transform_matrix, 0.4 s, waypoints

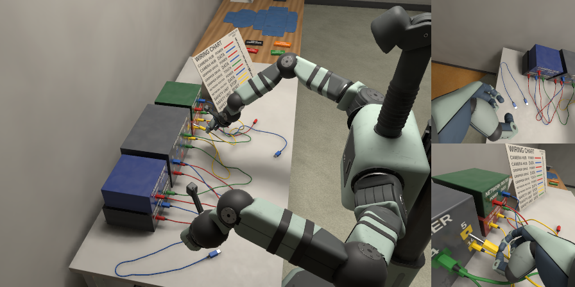R 644 -335 903, 60 21 -77, 3 -97 -24, 0, tips 13 30 91, 17 43 92, 6 37 53, -8 36 47. L 477 316 1151, -11 -84 -53, -64 -35 69, 15, tips 14 -20 90, 14 -58 92, 5 -36 63, -8 -34 55. Base. Camera 314 839 1867, 18 -74 -65, -97 -23 -1
right matrix: 0.800 0.027 0.600 0.644 -0.125 -0.970 0.210 -0.335 0.587 -0.243 -0.772 0.903; gripper: 0.000; thumb: 0.013 0.030 0.091; index: 0.017 0.043 0.092; middle: 0.006 0.037 0.053; ring: -0.008 0.036 0.047
left matrix: 0.763 -0.638 -0.109 0.477 -0.410 -0.346 -0.844 0.316 0.501 0.688 -0.525 1.151; gripper: 0.015; thumb: 0.014 -0.020 0.090; index: 0.014 -0.058 0.092; middle: 0.005 -0.036 0.063; ring: -0.008 -0.034 0.055
base: 0.000 0.000 0.000

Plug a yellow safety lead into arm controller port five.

right matrix: 0.828 0.002 0.561 0.646 -0.133 -0.971 0.200 -0.338 0.545 -0.240 -0.803 0.896; thumb: 0.015 0.036 0.088; index: 0.017 0.038 0.089; ring: -0.008 0.036 0.048
left matrix: 0.762 -0.638 -0.108 0.477 -0.410 -0.347 -0.844 0.316 0.501 0.687 -0.526 1.151; gripper: 0.014; ring: -0.009 -0.034 0.055
